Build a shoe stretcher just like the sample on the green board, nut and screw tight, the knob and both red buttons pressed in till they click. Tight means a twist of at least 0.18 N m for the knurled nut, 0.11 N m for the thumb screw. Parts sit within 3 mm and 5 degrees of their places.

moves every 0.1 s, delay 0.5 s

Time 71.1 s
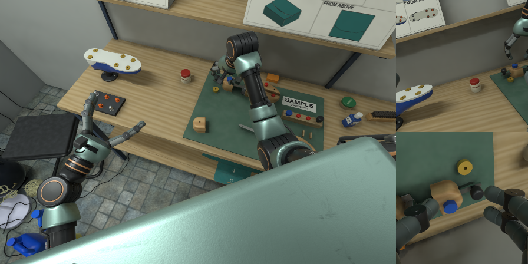C562 R526647389492592538415474545046t500468645i512530647m488530646e555622298 L443615325543490590587531462126t500575645i512426647m488426647e439628196

hold
hold
R498501503497501499500
R496503507493502498500 L500500499
R492505514488503496500 L500500499
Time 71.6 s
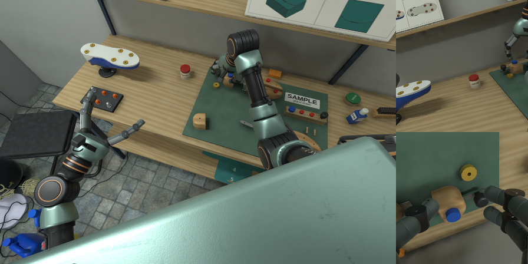C562 R526646389492592538415473545046t500468645i512530647m488530646e555623298 L442613325543489590587531462126t500575645i512426647m488426647e438629196

R489508518483504495500
R488512519482504495500
R490517516485504495500
R495517508491502497500
R498513502
R500507499499500500500
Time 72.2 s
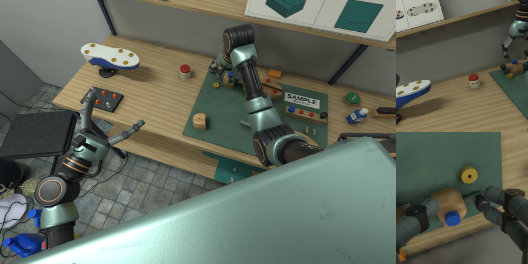C562 R524648393496596527415483551046t500468645i512530647m488530646e547616309 L442613325543490590587531462126t500575645i512426647m488426647e438629196

hold
hold
R501500499501500500500
R501499499
R501499499
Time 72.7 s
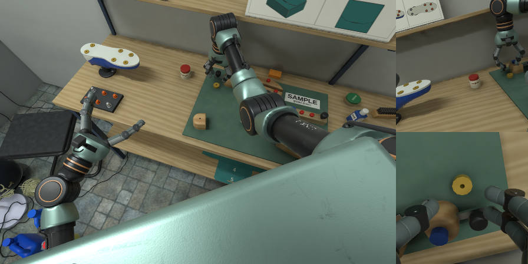C562 R520655398503600508417498556046t500468645i512530647m488530646e541606318 L443613325543490590587531462126t500575645i512426647m488426647e438629196

hold
hold
R500506500499500500500
R501513500498500501500
R501520500496500501500
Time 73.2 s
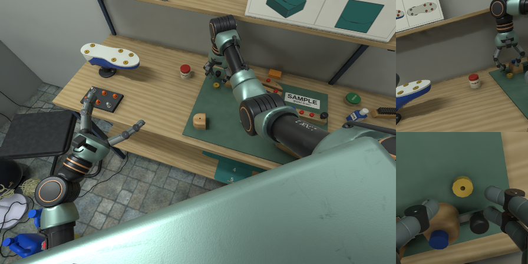C562 R520656398503600508417498556046t500468645i512530647m488530646e541606318 L443613325543490590587531462126t500575645i512426647m488426647e438629196

R501521501496500501500
R500518500496500502500
R500514499497500502500
R501507499498500501500
hold
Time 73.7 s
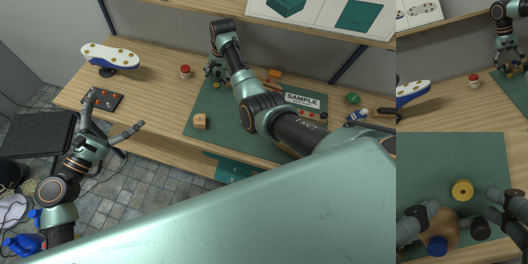C562 R521661399502600505417499556046t500468645i512530647m488530646e541604319 L443613325543490590587531462126t500575645i512426647m488426647e438629196

hold
Rt500504500i500496500m500496500
Rt500512500i500488500m500488500
Ri500488500
Rt500512500i500488500m500488500
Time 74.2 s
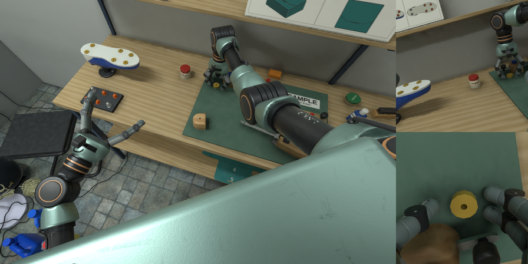C562 R521668399500600500417500556046t500468645i512530647m488530646e541600323 L443613325543490590587531462126t500575645i512426647m488426647e438629196

Rt500501500i500499500m500499500
Rt500505499i500496499m500496499
Rt500509496i500493497m500493497
Rt500513495i500490496m500490496
Ri500491497
Rm500490497
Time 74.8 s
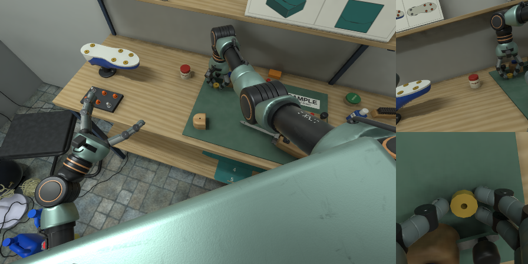C562 R521668399500600500417500556022t500480646i512518647m488519647e541600322 L443613325543490590587531462126t500575645i512426647m488426647e438629196

hold
hold
hold
hold
R500498498
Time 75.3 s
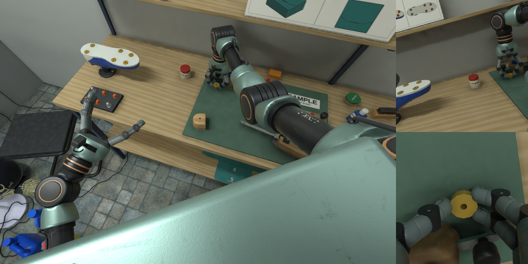C562 R521668399500600500417500556018t500482644i512517646m488517646e541600322 L443613325543490590587531462126t500575645i512426647m488426647e438629196

hold
hold
hold
R500491499502499500500
R501484498505498499500
R507480491507496499500
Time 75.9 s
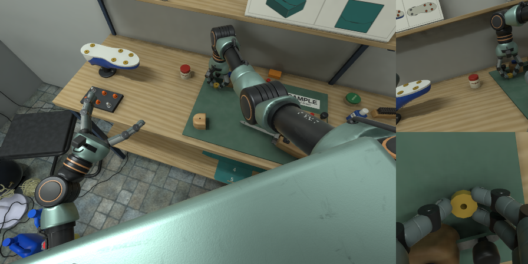C562 R521668399500600500417500556018t500482644i512517646m488517646e541600322 L443613325543490590587531462126t500575645i512426647m488426647e438629196

R513479484507495499500
R517479480507494499500
R522479475508493499500
R527479468508492499500
R531477463508491499500
R537474458509490499500
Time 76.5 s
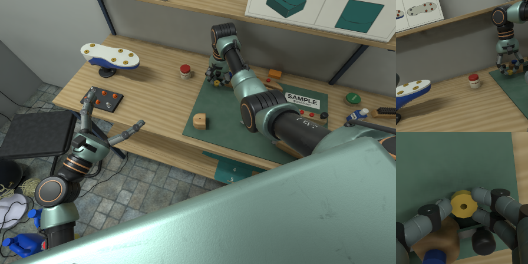C562 R522662397501600507415497553018t500482644i512517646m488517646e544610315 L443613325543490590587531462126t500575645i512426647m488426647e438629196

R538474457509489499500
R533477462507490499500
R526482469506492498500
R518487479504495499500
R510492488502497500500
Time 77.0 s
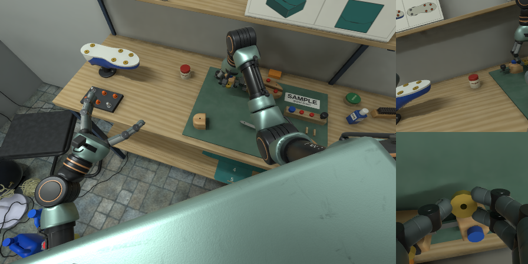C562 R535651382500598522408491539018t500482644i512517646m488517646e563623297 L443613325543490590587531462126t500575645i512426647m488426647e438629196

hold
hold
hold
hold
R500498499 L500498498
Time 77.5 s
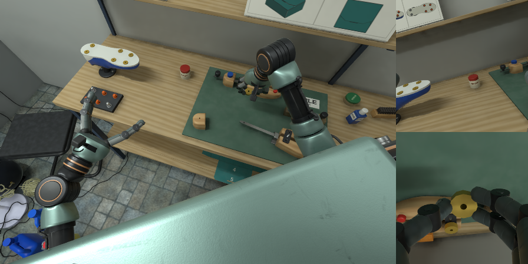C562 R549641367498594534404489525018t500482644i512517646m488517646e588620287 L442613325543490590587531462126t500575645i512426647m488426647e438630197

R500494499e498497501 L500495498e500496500
R500488499e498491501 L500489499e500490501
R500482499e499484500 L500483499e500484501
R500478498e499480501 L500478499e500480501
R500473498e500477502 L500473499e499478501
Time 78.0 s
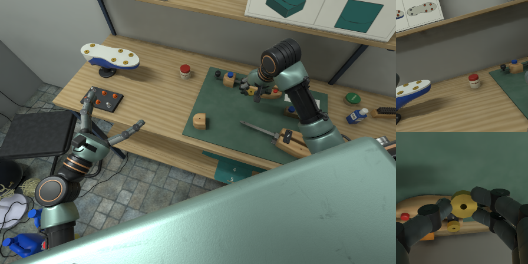C562 R549641366498594533404489524018t500482644i512517646m488517646e589620286 L442613325543490590587531462126t500575645i512426647m488426647e438629196

R500471499e500477503 L500472499e498478501
R500475499e499478502 L500475499e499479500
R500477499e499479501 L500477499e499478500
R500479499e499479500 L500479499e500478500
R500478499e499479500 L500479498e500479500
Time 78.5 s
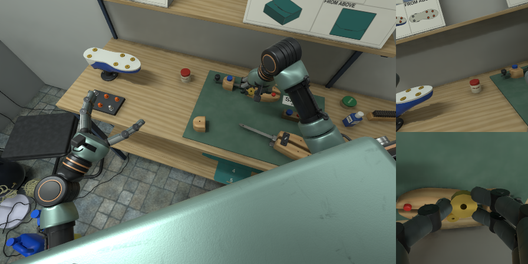C562 R549640366498594533404489524018t500482644i512517646m488517646e589620287 L442612325543490590587531462126t500575645i512426647m488426647e438630196

R500477499e499479501 L500478498e500479500
R500478499e499480500 L500478499e500479500
R500479499e499480500 L499479499e500479501
R500479499e499480500 L499478499e500479501
R500478499e499479500 L500478499e500479500
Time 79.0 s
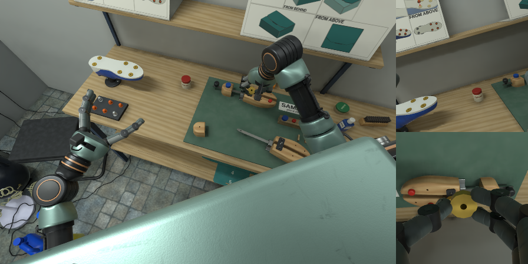C562 R549639366498594533404490524018t500482644i512517646m488517646e589621287 L442612325543490590587531462126t500575645i512426647m488426647e437631196

R500478498e499479500 L500479499e501479500
R500477498e499479500 L500478498e500478500
R500477499e499479500 L500478498e500478500
R500477499e499479501 L500477498e500479500
R500479499e499479500 L500479499e500479501
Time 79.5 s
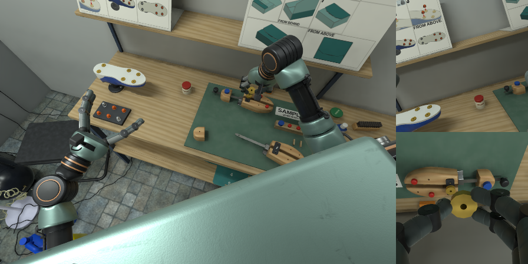C562 R549639367498594533404489524018t500482644i512517646m488517646e589619287 L442611325543490590587531462126t500575645i512426647m488426647e437629196

R500484498e498481497 L500484499e501479500
R500489498e498486497 L500490499e502484500
hold
hold
hold
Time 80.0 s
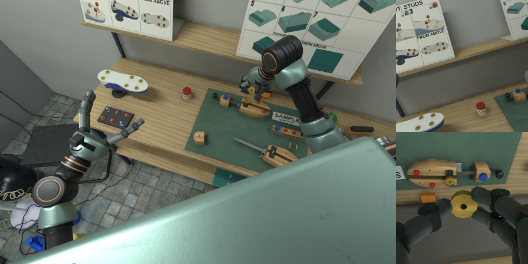C562 R549639366498594533404489524018t500482644i512517646m488517646e589620287 L442611325543490590587531462126t500575645i512426647m488426647e437631196

hold
R500498499
R501500498
R505506493499499499500
R511515487497497498500
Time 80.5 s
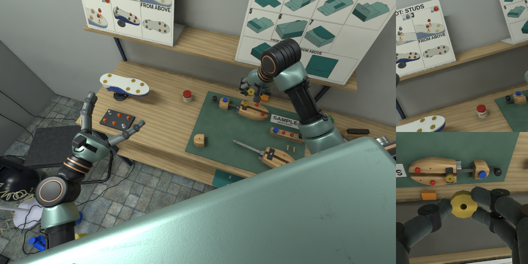C562 R549641366498594533404489524018t500482644i512517646m488517646e589620286 L442614325543490590587531462126t500575645i512426647m488426647e438629196

R519528479494495498500
R527539471492493498500
R531545467492492498500
R533548465491491498500
R532549464491491498500
R531548465491491498500 L499499499
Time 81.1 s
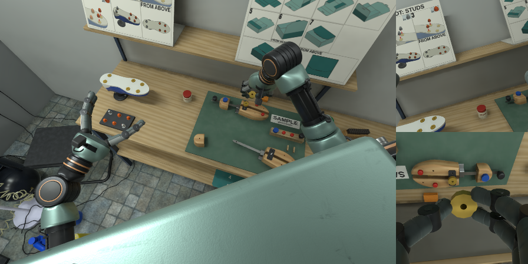C562 R553645363499595531403492522018t500482644i512517646m488517646e596618282 L443613325543490590587531462126t500575645i512426647m488426647e438629196

R531549465491491498500
R531546467491491499500
R529543468491492499500
R524536474493494499500
R514526483496496500500
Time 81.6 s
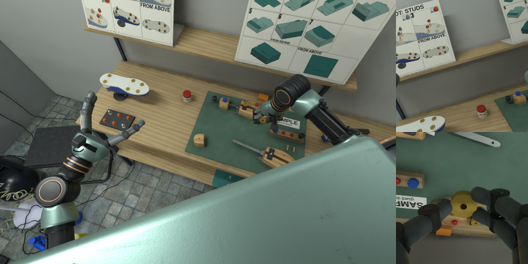C562 R568670346499599516400498508018t500482644i512517646m488517646e612608269 L442613325543490590587531462126t500575645i512426647m488426647e438630197

R506516491498498500500
R501507496
hold
R500499500
hold
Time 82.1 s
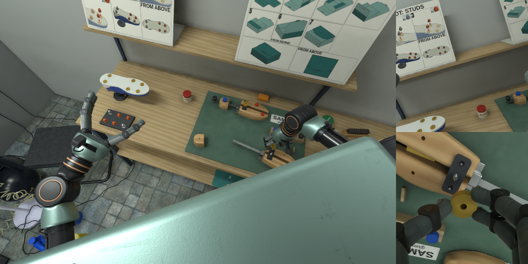C562 R582691332500600502400500495018t500482644i512517646m488517646e614607263 L442613325543490590587531462126t500575645i512426647m488426647e438630197

hold
Rt500509497i500493498m500492497
R499500499
R499502499501500501500t500508498i500494498m500493498
R500504500
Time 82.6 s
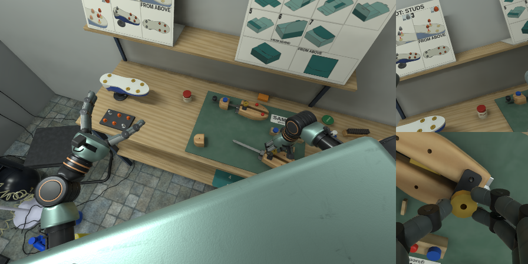C562 R584696330500600500400500493018t500482644i512517646m488517646e612609261 L442613325543490590587531462126t500575645i512426647m488426647e438630196

R500505500501500501500t500507498i500495498
R499505499
R500505499
R500504499i500495499m500494498
R500503499
hold
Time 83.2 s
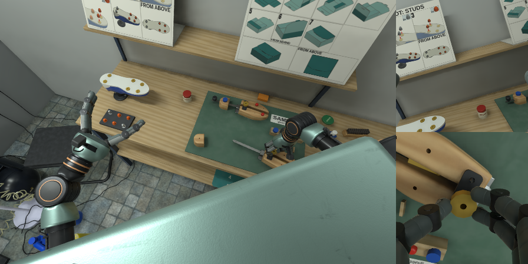C562 R584698330499600501400499493018t500481645i512517646m488517646e611610261 L442613325543490590587531462126t500575645i512426647m488426647e438630197

hold
hold
R499502499499525499500t500509496i500493497m500492497
R499504499499549499500t500516493i500487495m500486495
R499504498499561499500t500521490i500484493m500483493
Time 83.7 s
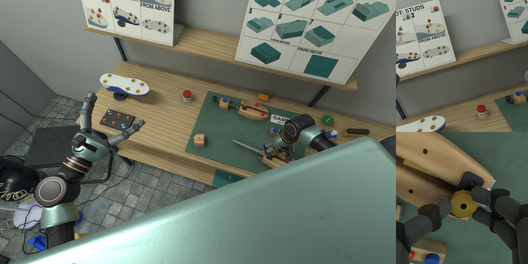C562 R584700330498600501400498493019t500481645i512517646m488517646e610611261 L442613325543490590587531462126t500575645i512426647m488426647e438630197

R499503498500560500500t500521491i500485494
R499503498500562500500
R499502498500560500500
R499502499500560500500
R499502499500560501500
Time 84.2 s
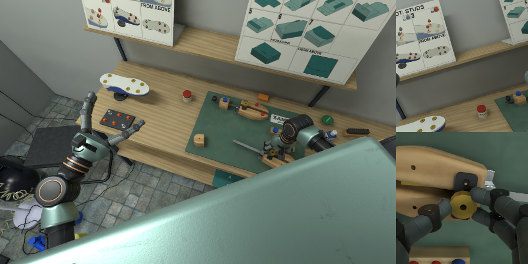C562 R584701330500600500406500535017t500482644i512516645m488516645e608612261 L442613325543489590587531462126t500575645i512426647m488426647e438630197

R499502499500561501500
R498502499500561501500
R498502500500561500500
R498502500500560500500
R499502500500561500500
